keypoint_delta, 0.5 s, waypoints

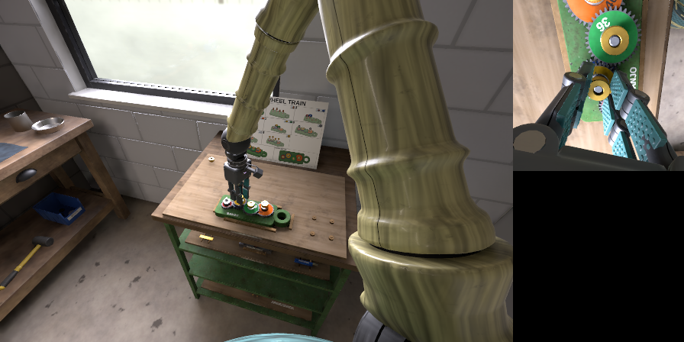R -61 587 570, 0 100 -1, -61 -1 -79, 22. Base. Head -29 40. Camera 675, 0 64 77, 100 0 0

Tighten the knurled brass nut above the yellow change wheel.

R501499500506499511493499488 B500500500 E500500
